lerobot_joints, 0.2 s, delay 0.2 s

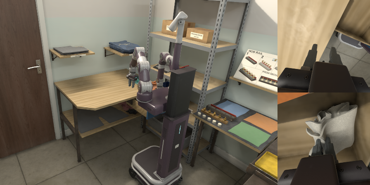R joints 18 40 36 100 -14 11 -4, 331 -289 736, -13 0 -99, -1 -100 0, 12. L joints -24 30 18 90 -2 40 -53, 460 16 920, 4 1 -100, -98 -21 -4, 35. Torso joints 679. Base. Camera -1019 1169 1744, 69 -58 -43, -62 -78 6
{"right_j1.pos": 18.3, "right_j2.pos": 40.2, "right_j3.pos": 36.3, "right_j4.pos": 100.2, "right_j5.pos": -13.5, "right_j6.pos": 10.8, "right_j7.pos": -4.4, "right_grip.pos": 13, "left_j1.pos": -23.9, "left_j2.pos": 29.7, "left_j3.pos": 17.8, "left_j4.pos": 90.4, "left_j5.pos": -1.8, "left_j6.pos": 40.3, "left_j7.pos": -52.9, "left_grip.pos": 37, "t1.pos": 678.6, "forward.pos": 0.0, "left.pos": 0.0, "turn_left.pos": 0.0}

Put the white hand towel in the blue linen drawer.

{"right_j1.pos": 14.5, "right_j2.pos": 44.9, "right_j3.pos": 36.6, "right_j4.pos": 97.9, "right_j5.pos": -14.0, "right_j6.pos": 8.7, "right_j7.pos": -0.1, "right_grip.pos": 7, "left_j1.pos": -23.9, "left_j2.pos": 29.4, "left_j3.pos": 18.3, "left_j4.pos": 90.1, "left_j5.pos": -1.8, "left_j6.pos": 40.3, "left_j7.pos": -52.9, "left_grip.pos": 37, "t1.pos": 678.6, "forward.pos": 0.0, "left.pos": 0.0, "turn_left.pos": 0.0}
